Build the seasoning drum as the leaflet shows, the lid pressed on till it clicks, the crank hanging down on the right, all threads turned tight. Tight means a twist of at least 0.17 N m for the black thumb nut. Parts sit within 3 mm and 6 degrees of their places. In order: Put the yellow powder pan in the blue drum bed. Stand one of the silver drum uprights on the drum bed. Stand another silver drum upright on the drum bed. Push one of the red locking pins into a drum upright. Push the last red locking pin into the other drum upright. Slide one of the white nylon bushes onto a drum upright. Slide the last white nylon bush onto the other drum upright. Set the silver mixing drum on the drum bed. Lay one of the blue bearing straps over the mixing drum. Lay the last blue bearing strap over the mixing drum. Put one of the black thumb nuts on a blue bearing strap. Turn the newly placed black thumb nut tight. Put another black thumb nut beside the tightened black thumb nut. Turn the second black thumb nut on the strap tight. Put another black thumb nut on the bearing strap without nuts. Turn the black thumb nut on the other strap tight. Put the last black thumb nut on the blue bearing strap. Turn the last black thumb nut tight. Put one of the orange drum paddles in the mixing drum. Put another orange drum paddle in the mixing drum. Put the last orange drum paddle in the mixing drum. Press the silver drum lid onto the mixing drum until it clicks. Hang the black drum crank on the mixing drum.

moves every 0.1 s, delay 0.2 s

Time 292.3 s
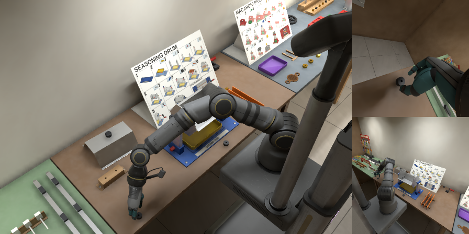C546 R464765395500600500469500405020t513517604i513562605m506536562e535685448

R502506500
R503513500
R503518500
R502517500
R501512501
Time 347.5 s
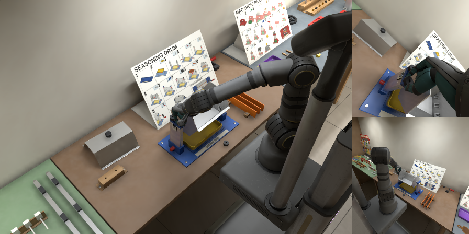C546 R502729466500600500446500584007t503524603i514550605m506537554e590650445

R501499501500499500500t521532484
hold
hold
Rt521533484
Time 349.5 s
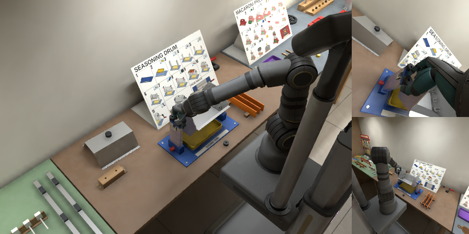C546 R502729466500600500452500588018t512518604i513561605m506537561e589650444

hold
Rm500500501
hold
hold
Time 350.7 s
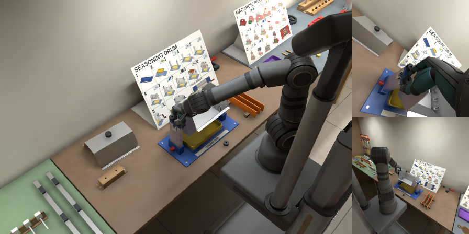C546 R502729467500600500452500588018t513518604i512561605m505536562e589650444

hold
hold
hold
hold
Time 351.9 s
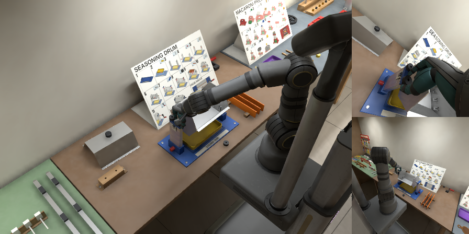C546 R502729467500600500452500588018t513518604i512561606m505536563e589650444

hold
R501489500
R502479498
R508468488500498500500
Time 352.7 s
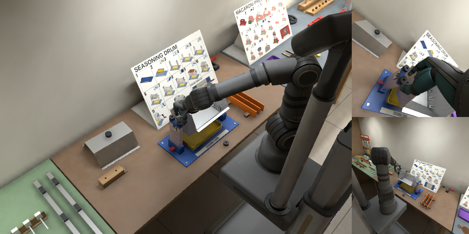C546 R504721464499600500451500587018t513518604i512561606m505536563e594650445

R509519445500494499500
R504526454499494499500
R502527463499495500500
R501520476499496500500
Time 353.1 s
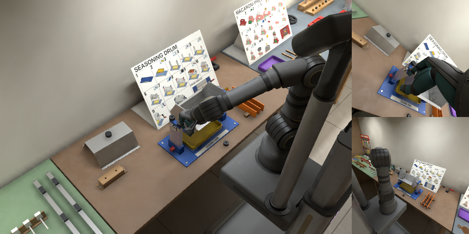C546 R508721447499600500446499584018t513518604i512561606m505536563e598650445

hold
hold
hold
hold
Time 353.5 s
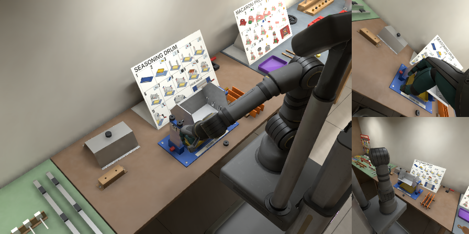C546 R509727437500600500442500581018t513518604i512561606m505536563e594650443

R500500501
hold
hold
hold
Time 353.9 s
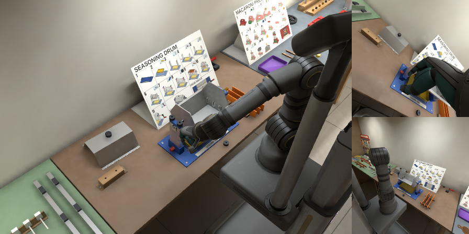C546 R509728437500600500442500581018t513518604i512561606m505536563e594650443

R499500502
hold
hold
hold
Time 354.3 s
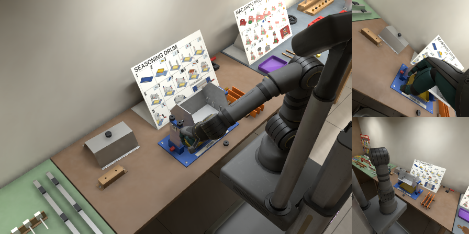C546 R509728437500600500442500581018t513518604i512561606m505536563e594650443

hold
B500499500
B500492500
B500481500
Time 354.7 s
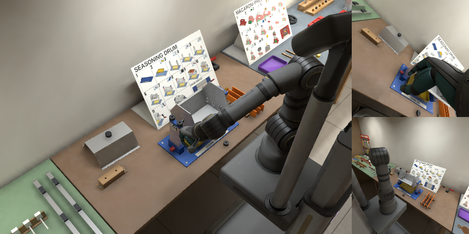C546 R509728437500600500442500581018t513518604i512561606m505536563e594650443

R502499502 B500467500
B500456501
B501446501
B501439501
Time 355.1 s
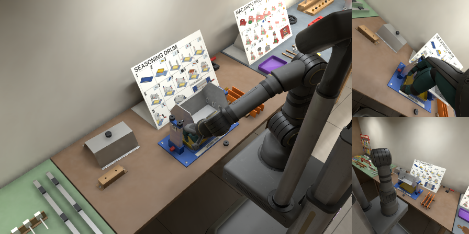C546 R513728442500600500442500581018t513518604i512561606m505536563e599650448

B501434501
B500431501
B500430501
B500432501
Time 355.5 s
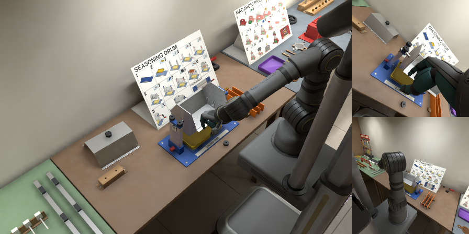C546 R531728458500600500442500581018t513518604i512561606m505536563e616650464

B501438501
B501445500
B501454500
B500465500
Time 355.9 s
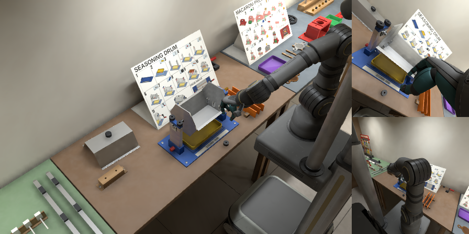C546 R551728477500600500441500581018t513518604i512561606m505536563e636650483

B500478501
B500490501
hold
hold
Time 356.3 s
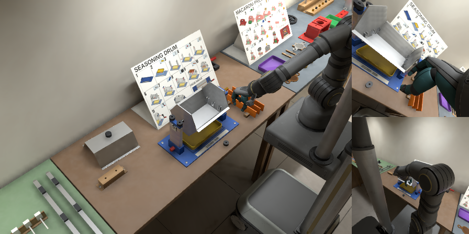C546 R562728487499600500441500581018t513518604i512561606m505536563e647650494

hold
hold
hold
hold
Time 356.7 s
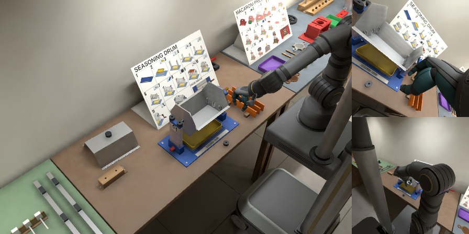C546 R562728487500600500441500581018t513518604i512561606m505536563e647650494

hold
hold
hold
hold
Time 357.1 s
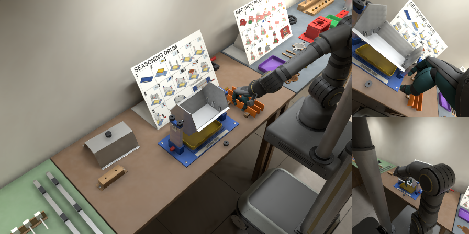C546 R562728487500600500441500581018t513518604i512561606m505536563e647650494

hold
hold
hold
hold
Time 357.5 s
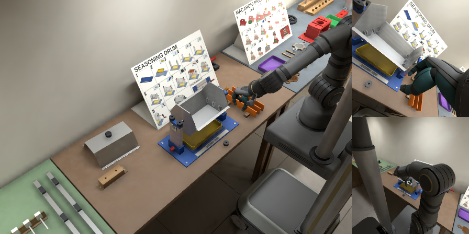C546 R562728487500600500441500581018t513518604i512561606m505536563e647650494

hold
hold
hold
hold
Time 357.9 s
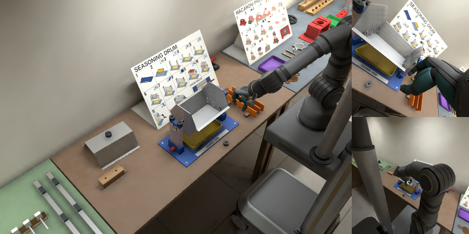C546 R562728487500600500441500581018t513518604i512561606m505536563e647650494

hold
hold
hold
hold
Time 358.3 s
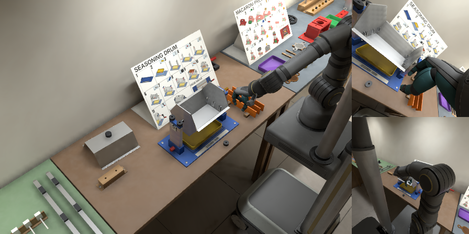C546 R562728487500600500441500581018t513518604i512561606m505536563e647650494

hold
hold
hold
R499509494500499500500t500498500i500502500
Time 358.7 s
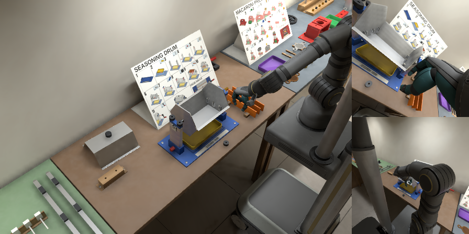C546 R562728487500600500441500581018t513518604i512561606m505536563e647650494

R498520487500497500500
R496535478500495500500
R494546472500494500500
R490556471500493500500
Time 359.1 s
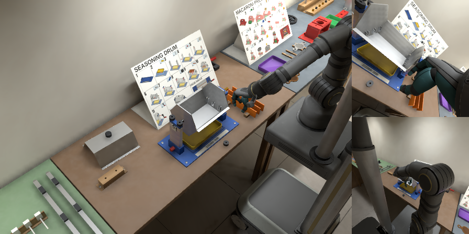C546 R562730486500600500441500580020t513517604i512562606m505536563e645650493

R487562474500493500500
R484562483500493500500
R483558491499494500500
R483548500499495500500
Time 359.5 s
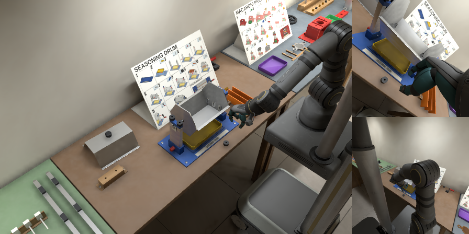C546 R559745477500600501435499576021t513516604i512563606m505536563e634651488

R485538505
R489525507
R494514506
R497506504500499501500
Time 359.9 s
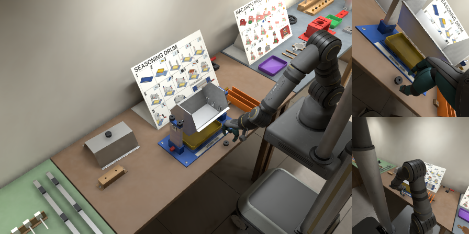C546 R554762475500600500431500573021t513516604i512563606m505536563e620656482

R499502502
hold
R500500501
hold
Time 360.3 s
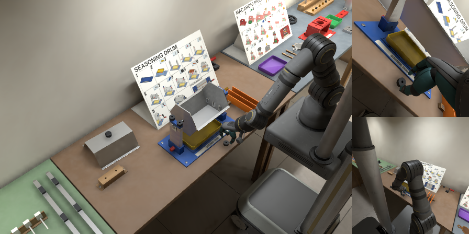C546 R552766476500600500431500572021t513516604i512563606m505536563e617658481

hold
hold
hold
hold
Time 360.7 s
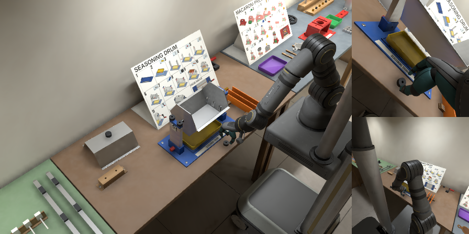C546 R552766476500600500430499572021t513516604i512563606m505536563e617658481

hold
hold
hold
hold
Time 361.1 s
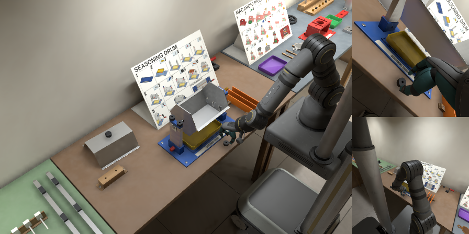C546 R552766476500600500430499572021t513516604i512563606m505536563e617658481

hold
R500506501
R501512502
R501517502
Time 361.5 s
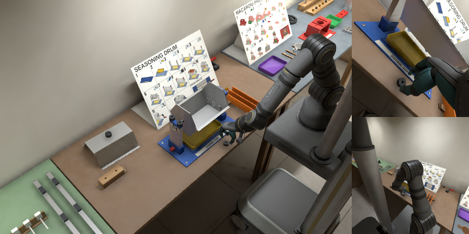C546 R552766476500600500430499572021t513516604i512563606m505536563e617658481

R501517502499499500500
R501512501
hold
R501502501500500500500
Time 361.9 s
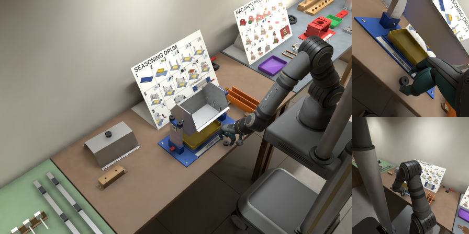C546 R552770477500600500430500572021t513516604i512563606m505536563e615660479

hold
hold
hold
hold
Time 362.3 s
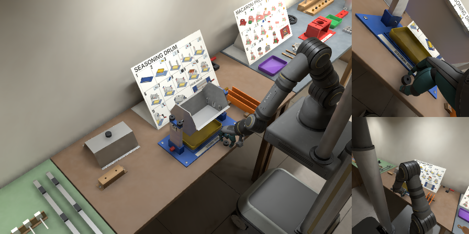C546 R552772477500600500430500571021t513516604i512563606m505536563e614660479

hold
hold
hold
hold
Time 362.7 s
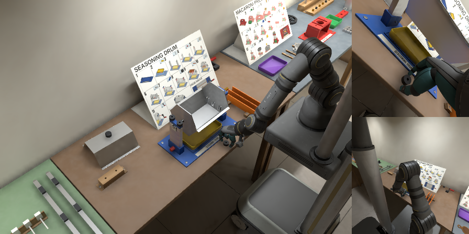C546 R552772477500600500430500571021t513516604i512563606m505536563e614660479

hold
hold
hold
hold
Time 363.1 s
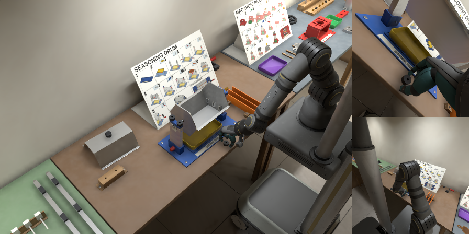C546 R552772477500600500430500571021t513516604i512563606m505536563e614660479

hold
hold
hold
Rt500505500i500493500
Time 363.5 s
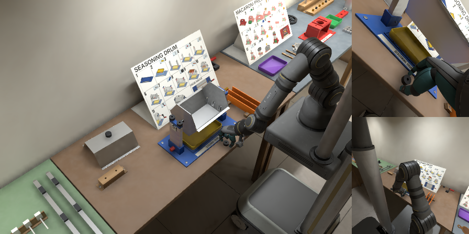C546 R552772477500600500430500571021t513516604i512563606m505536563e614660479

hold
Rt500505500i500493499
Rt500504500i500493500
Rt500504500i501494500
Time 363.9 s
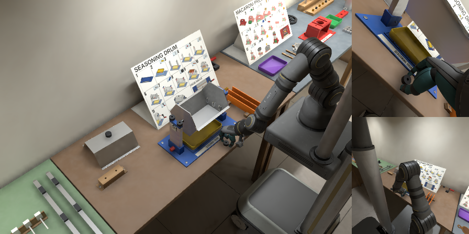C546 R552772477500600500430500571015t513519604i512558606m505536563e614660479

Rt500502499i500498499
Rt500507498i501493497m500500498
Rt501512497i502489496m500500497
R500492501t501513497i502488496
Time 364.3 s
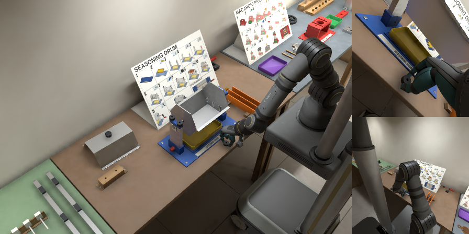C546 R552772477500600500430500571012t513521605i513554606m506536563e614660479

R500480500t502514496i502488496m500500497
R503462498500499500500t501511497i501490497m500500497
R508445495500496500500t502507499i501494499
R512431495500493500500t501505499i500495499m500500497
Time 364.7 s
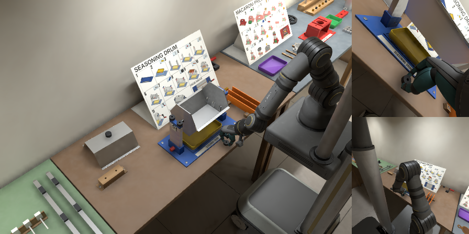C546 R552770477500600500430500571010t512523604i513553605m506537559e615660479

R514421500500490500500t501506499i501493498
R513417508500488500500t501508498i501491497m500500497
R511416518500487499500t501510498i502490497
R507418529500486499500t502511497i502490497m500501498
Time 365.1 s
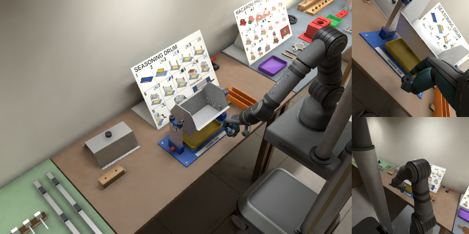C546 R555751475499600500426499567010t513522604i513554605m506537556e629652486

R502421539500485499500t502513497i502488497
R497429549500485500500i502488496e543503523
R491438560500484500500t501514496i501487496
R485455568500485500500
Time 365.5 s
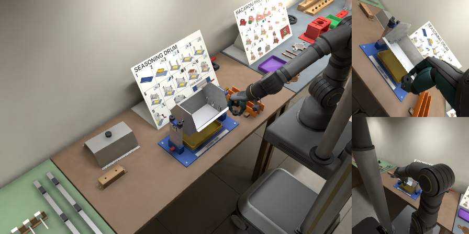C546 R557726482500600500417500556010t513523604i513553605m506537553e649650494

R479476575500485499500i502487496
R476501573501486500500
R475523564501488500500
R477535550501490501500
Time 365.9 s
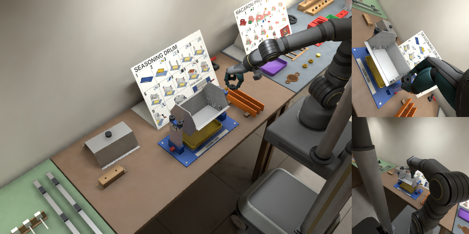C546 R554710500500600499409500542010t513523604i513553605m506538553e656650499

R482539535501493501500
R487533523501495501500
R493523513
R496512507
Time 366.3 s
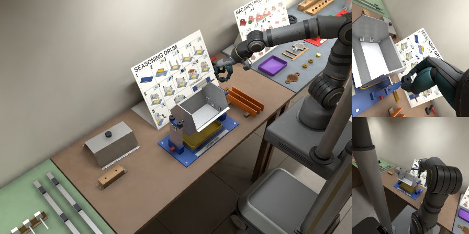C546 R546718517500600499405501531010t512523604i513553605m506538553e646650499

Rt502509498i501491497m500500499
R499502502t502505499i500494498
R500501501m500500501
hold
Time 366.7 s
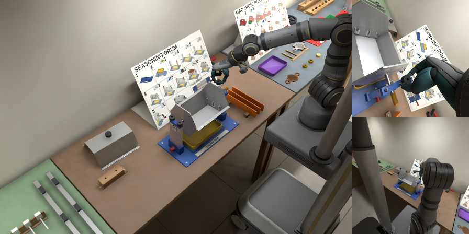C546 R545724521500600500404500529010t512523604i513554605m506538553e642650497

Ri501494499
hold
hold
hold
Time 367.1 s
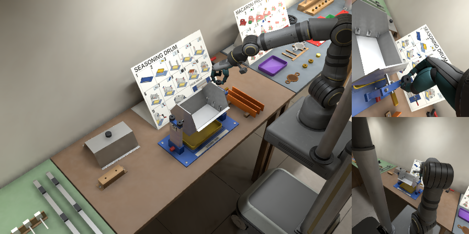C546 R544724521500600500404500529011t514522604i513554605m506538554e642650497

hold
hold
hold
hold
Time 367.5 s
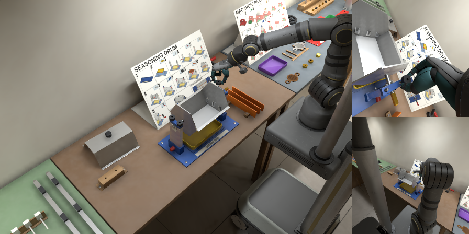C546 R544724521500600500404500529011t514523604i513554606m506538554e642650497

hold
hold
hold
hold
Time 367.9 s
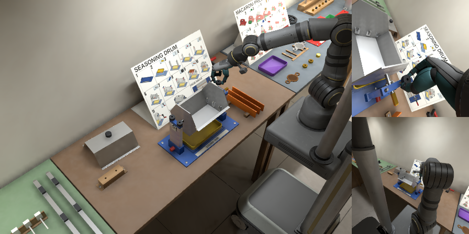C546 R544724521500600500404500529011t514523604i513554606m506538554e642650497

hold
hold
hold
hold
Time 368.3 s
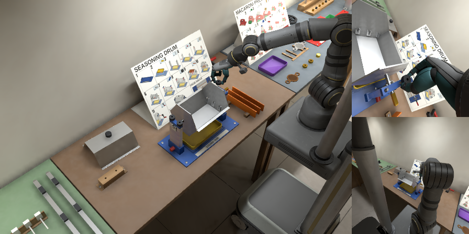C546 R544724521500600500404500529011t514523604i513554606m506538554e642650497

hold
hold
hold
hold
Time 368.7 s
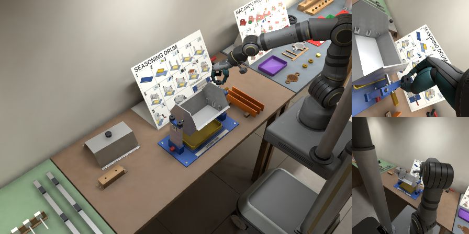C546 R544724521500600500404500529011t514523604i513554606m506538554e642650497

hold
hold
hold
hold
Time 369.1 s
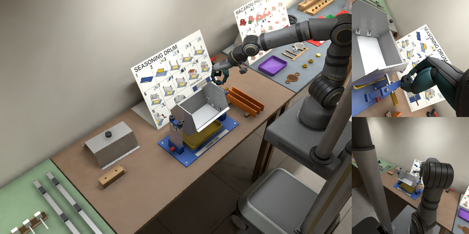C546 R544724521500600500404500529011t514523604i513554606m506538554e642650497

Rt500506499i501493498m500500501
hold
hold
hold
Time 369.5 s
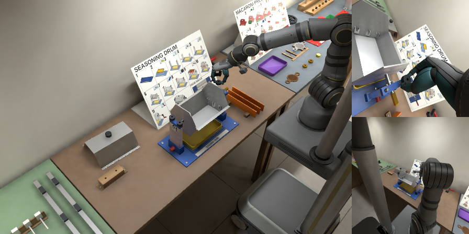C546 R544724521500600500404500529011t513522604i513554606m506538554e642650497

hold
hold
hold
hold
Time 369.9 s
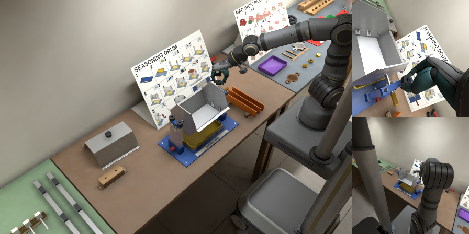C546 R544724521500600500404500529011t513522605i513553605m506538555e642650497

hold
hold
hold
hold
